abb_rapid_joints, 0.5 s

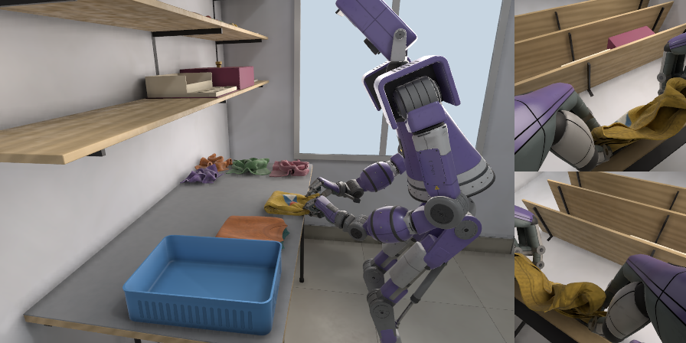R joints -6 19 -9 92 -11 43 21, 357 -137 17, 79 41 -46, 41 21 89, 0, tips 15 36 124, 16 55 126, 7 45 63, -10 43 56. L joints 0 12 -30 91 8 35 -9, 358 -5 17, 79 -40 -47, -42 21 -88, 0, tips 16 -37 123, 16 -56 125, 6 -44 64, -10 -42 57. Torso joints 452. Base. Camera 287 1167 569, 21 -93 -32, -98 -21 -3
T_ROB_R: MoveAbsJ [-6.1,18.7,-9.1,91.6,-11.2,43.0,21.2], vmax, fine, tool0;
T_ROB_R: g_MoveTo 0.0;
T_ROB_R: Set_thumb [15.4,36.1,123.9];
T_ROB_R: Set_index [16.2,55.5,125.7];
T_ROB_R: Set_middle [6.8,44.9,63.1];
T_ROB_R: Set_ring [-10.1,42.6,56.0];
T_ROB_L: MoveAbsJ [0.1,11.7,-29.7,90.7,8.0,34.9,-9.3], vmax, fine, tool0;
T_ROB_L: g_MoveTo 0.0;
T_ROB_L: Set_thumb [15.6,-36.9,123.2];
T_ROB_L: Set_index [16.1,-56.0,125.1];
T_ROB_L: Set_middle [6.4,-44.0,63.9];
T_ROB_L: Set_ring [-9.9,-42.0,56.7];
Set_torso [452.3];
Set_base [0.0,0.0,0.0];

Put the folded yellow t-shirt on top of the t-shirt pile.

T_ROB_R: MoveAbsJ [-8.3,20.4,-8.8,97.9,-11.2,37.4,22.3], vmax, fine, tool0;
T_ROB_R: Set_thumb [17.4,55.1,116.9];
T_ROB_R: Set_index [20.0,34.6,116.6];
T_ROB_R: Set_middle [6.8,45.1,62.3];
T_ROB_R: Set_ring [-10.1,43.7,55.5];
T_ROB_L: MoveAbsJ [-1.7,12.3,-28.9,96.3,8.1,29.7,-10.0], vmax, fine, tool0;
T_ROB_L: Set_thumb [17.1,-53.1,116.8];
T_ROB_L: Set_index [19.0,-37.0,117.0];
T_ROB_L: Set_middle [6.4,-45.0,62.6];
T_ROB_L: Set_ring [-9.9,-42.1,56.4];
